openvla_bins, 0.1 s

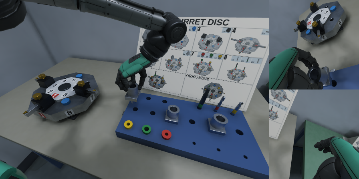R 476 -11 103, 4 76 65, 67 -50 55, 96, tips 15 -12 123, 21 106 124, 4 106 125, -13 107 122, -28 104 102. L -7 -10 418, 5 76 64, 100 -1 -7, 33, tips 15 -23 124, 24 -70 125, 6 -71 125, -10 -41 58, -22 -41 53. Base. Head 17 32. Camera 385, -5 -76 -65

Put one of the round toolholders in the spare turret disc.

128 128 128 128 128 128 255 128 128 128 128 128 128 128 128 128 128 128 128 128 128 128 119 120 128 128 139 140 49 128 128 128 128 128 128 128 128 128 128 127 127 128 127 127 128 128 128 128 128
